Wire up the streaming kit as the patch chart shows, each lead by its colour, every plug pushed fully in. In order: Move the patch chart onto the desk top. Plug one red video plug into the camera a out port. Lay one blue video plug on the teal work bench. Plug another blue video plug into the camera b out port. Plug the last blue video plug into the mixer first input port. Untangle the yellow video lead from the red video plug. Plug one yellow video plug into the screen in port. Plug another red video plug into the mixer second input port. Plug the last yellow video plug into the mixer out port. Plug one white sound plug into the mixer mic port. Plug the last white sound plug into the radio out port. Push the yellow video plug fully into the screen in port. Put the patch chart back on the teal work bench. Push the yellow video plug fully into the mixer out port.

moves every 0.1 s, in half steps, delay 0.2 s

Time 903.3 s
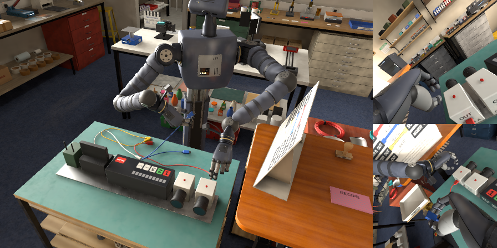C537 R512669493562540568547551428015t514532624i523562625m506562625r490543556l478542551e428680532 L539700431489594467529535589016t515468624i523438626m506438625r491460566l479461560e616627502

R549594478475518523500
R547592483473516524500
R543588489473514528500
R539582495472514533500
R535578501471512536500
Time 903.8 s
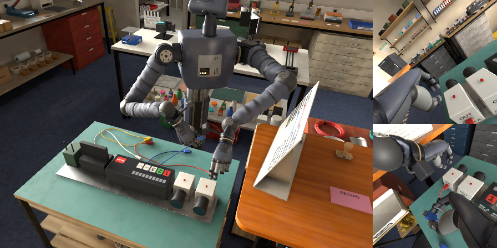C537 R526697485559566546525540412015t514532624i523562625m506562625r490543556l478542551e435688534 L539700431489594467529535589016t515468624i523438626m506438625r491460566l479461560e616627502

R532574509471510540500
R529570512470508543500
R527566513472508542500
R525564514475508538500
R522552512479506532500
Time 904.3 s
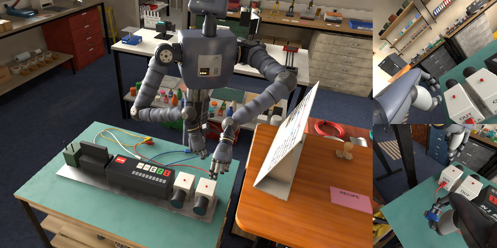C537 R535722484533593518504518402015t514532624i523562625m506562625r490543556l478542551e449696535 L539700431489594467529535589016t515468624i523438626m506438625r491460566l479461560e616627502

R516542508484504524500
R508536503490502513500
R501532502
R499520503
hold
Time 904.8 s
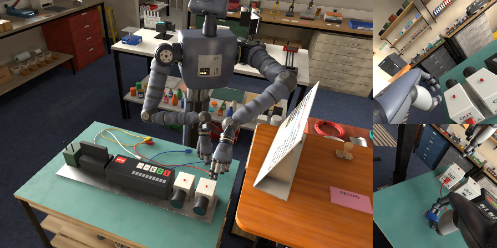C537 R539736486507600500496500400015t514532624i523562625m506562625r490543556l478542551e460701537 L540700431489594467529535589016t515468624i523438626m506438625r491460566l479461560e616627502

hold
hold
hold
hold
hold
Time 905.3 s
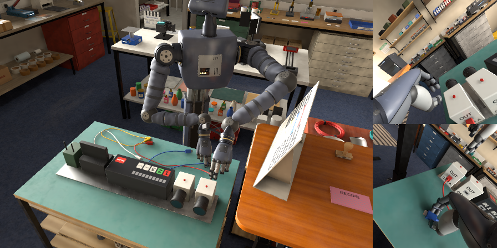C537 R539738487507600500497500400015t514532624i523562625m506562625r490543556l478542551e460701538 L539700431489594467529535589016t515468624i523438626m506438625r491460566l479461560e616627502

hold
Rt503522492i499488496m499490496
Rt501509498i500495499m500496499
Rt500499500i500501500m500501500
Rt500498500i499502500m500502500
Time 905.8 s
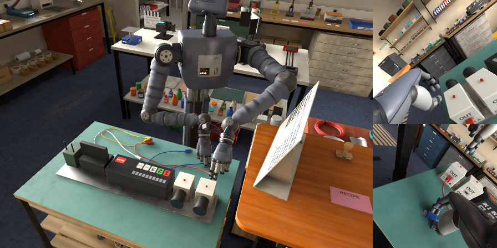C537 R539738487507600500497500400015t514532624i523562625m506562625r490543556l478542551e460701538 L539700431489594467529535589016t515468624i523438626m506438625r491460566l479461560e616627502

Rt500497500i499503500m500503500
Rt500497500i500504500m500504500
Rt501492500i500508500m500508500r500500503l500499503
Rm500506500r500499504
Rr500498507l501498506
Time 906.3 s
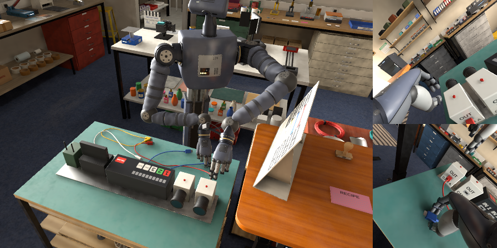C537 R539738487507600500497500400021t514529624i523565626m506565625r490543556l478542551e460701538 L539700431489594467529535589016t515468624i523438626m506438625r491460566l479461560e616627502

Rl500499503
Rr500500504l500500503
Rr500500502l500500502
Rr500500502
hold
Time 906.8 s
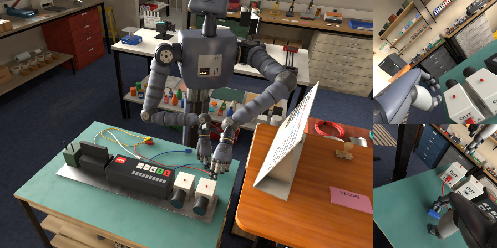C537 R539738487507600500497500400036t515522624i523572626m506572625r490541563l478540556e460701538 L539700431489594467529535589016t515468624i523438626m506438625r491460566l479461560e616627502

Rr500500502l500500501
hold
R500498500
R500486500
R500470500l501499501
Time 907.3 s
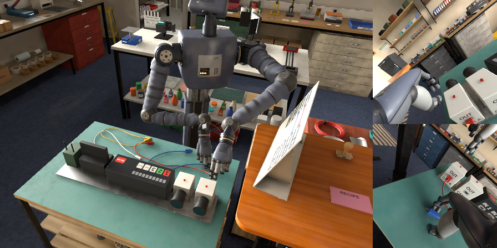C537 R539738487507600500497500400036t515521624i523572626m506572625r490541566l478540559e460701538 L539700431489594467529535589016t515468624i523438626m506438625r491460566l479461560e616627502

R500462500r500499500
R502462499
R502476499
R500492500
hold
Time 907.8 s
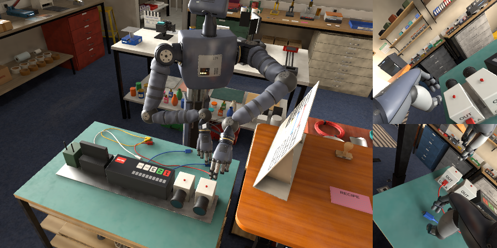C537 R539731486508600500497500400036t515521624i523572626m506572625r490540566l479539560e461701537 L539700431489594467529535589016t515468624i523438626m506438625r491460566l479461560e616627502

hold
R497504499499502487500
R494506496498502473500
R491506495495500466500e442490528
R491508495494500464500e440486529
R492508497496502463500
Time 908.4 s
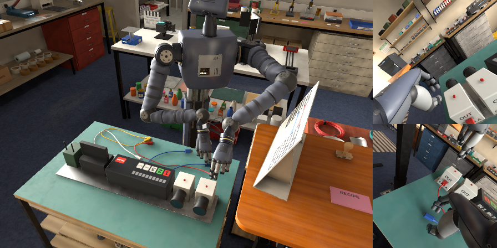C537 R539730486517599499496500400036t515521624i523572626m506572625r490540566l479539560e457701539 L540700431489594467529535589016t515468624i523438626m506438625r491460566l479461560e616627502

R492508497496502465500
R494512496498502468500
R494520496498500473500
R497526497498500484500
R498530501
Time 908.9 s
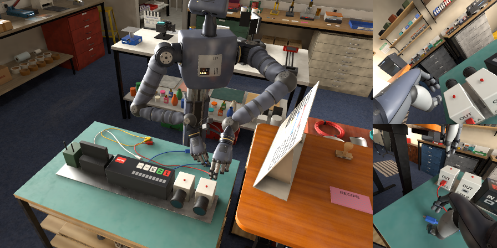C537 R538732485546589495494497400036t515521624i523572626m506572625r490540566l479539560e444697548 L539700431489594467529535589016t515468624i523438626m506438625r491460566l479461560e616627502

R503520501
hold
R500500500
hold
hold
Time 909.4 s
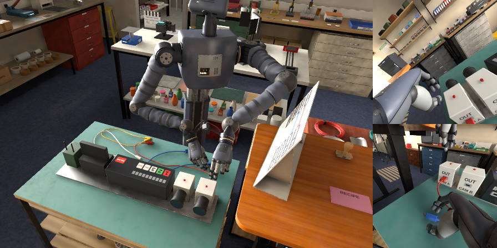C537 R538738484554584494494497400036t515521624i523572626m506572625r490540566l479539560e443697551 L540700431489594467529535589016t515468624i523438626m506438625r491460566l479461560e616627502

hold
Rt500505500i500494500m500495500 L501518502
L502538504
Rt500505500m500495500 L500548504
Rt500504500i500494500m500495500 L499548503
Rt500504500i500494500m500495500 L501538502
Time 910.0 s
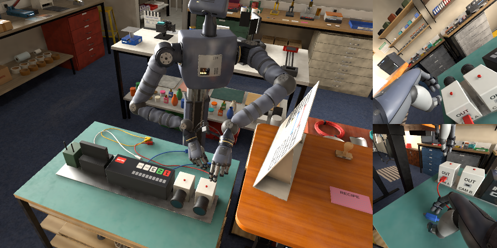C537 R538738484554584494494497400027t515525624i523567626m506568625r490540566l479539560e443697551 L540705432489594467529535589016t515468624i523438626m506438625r491460566l479461560e616630503

Rt500504500i500494500m500495500 L501526502
Rt500504500i500494500m500495500 L501518502e496508500
Rt500504500i500494500m500495500 L501514502
Rt500504500i500494500m500495500 L500516500t500502501
Rt500504500i500494500m500495500 L499518498
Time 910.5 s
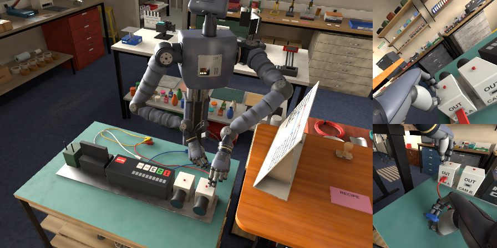C537 R538738484554584494494497400014t515531624i523559626m506561625r490540566l479539560e443698551 L540713432489594467529535589014t515467623i523438626m506438625r491460566l479461560e615638503

Rt499500500i500498500m500494500 L501518497t500505502
R498498496t501510497i499494498m500496498r500500499l500500499 Lt500507502
R498480496t502521492i498490495m499492495r500500497l500500497 Lt500508503
R500458496502502499500t503529488i497487494m499490493l501500497e492492486 Lt500510503
R498448494504506494500m499489494r500500497 Lt500511503
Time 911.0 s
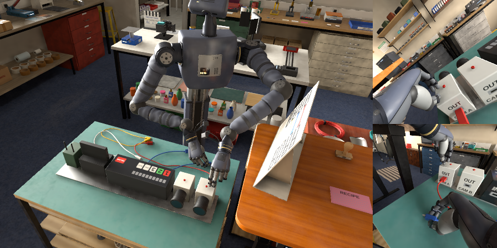C537 R538737485554584494494497400008t515532625i524555626m506556626r490540566l479539559e442698551 L539713433488594467529535589010t515463623i523438626m506438625r491460566l479461560e615638503

R493448492508510488500i497486494m499488494r500500497l501501497 Lt500512503
R487464490516518481500t503526490i497485494r500500497 Lt499513503
R484484487522526474500r500500497 Lt499514503
R483494485524530469500r500500497l500500498 Lt499515503
R481494486523532467500
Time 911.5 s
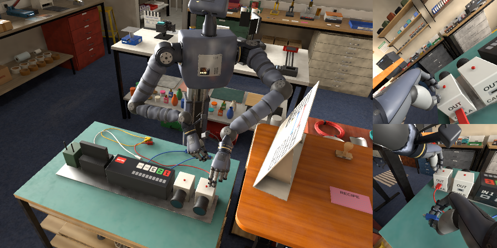C537 R536725483563577494483506402006t515535624i523555626m505557625r490540561l479540555e441696550 L539713432488594467529535589011t515464624i523438626m506438625r491460566l479461560e615638503

R481496486524532469500r500501497l500500498 Lt499516503
R481498486524532469500e504506526 Lt499517503
R482498488524532469500
R484496487522530469500i498484493r499501499l500501499 Lt500518502
R484496487522530469500 Lt500518502
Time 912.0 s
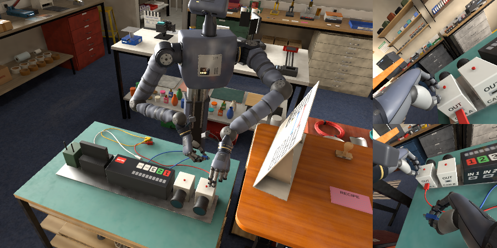C537 R532722480581557487461536415006t515535624i523556626m505557625r491541557l479540552e441698559 L539713432488594467529535589012t515465624i523438626m506438625r491460566l479461560e615638503

R484498487524532469500 Lt500519502
R485496489523532467500m500487493r500502499l500501499 Lt499519503
R485496491523530467500 Lt499519503
R485496491524530469500e519506525 Lt499519503
R485496489524532469500 Lt499520503
